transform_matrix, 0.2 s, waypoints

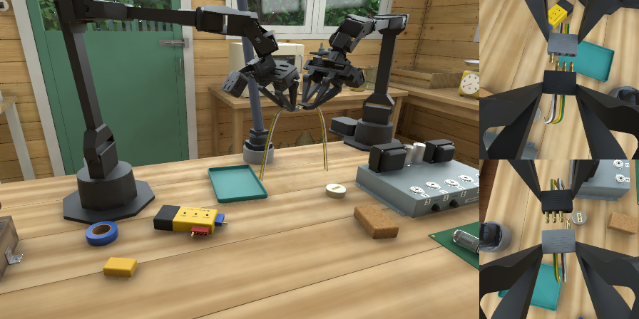R 221 -68 1033, 1 50 -87, 100 1 1, 34. L 221 7 1033, 2 -54 -84, -100 -3 0, 34. Camera 807 -508 1203, -81 44 -39, 47 88 1
right matrix: -0.012 1.000 0.008 0.221 0.866 0.007 0.500 -0.068 0.500 0.013 -0.866 1.033; gripper: 0.034
left matrix: 0.025 -1.000 0.018 0.221 -0.838 -0.031 -0.544 0.007 0.545 -0.002 -0.839 1.033; gripper: 0.034

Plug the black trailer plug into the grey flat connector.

right matrix: -0.012 1.000 0.007 0.221 0.866 0.007 0.499 -0.068 0.499 0.012 -0.866 1.033; gripper: 0.029
left matrix: 0.018 -0.999 0.034 0.220 -0.832 -0.034 -0.554 0.007 0.555 -0.018 -0.832 1.031; gripper: 0.030
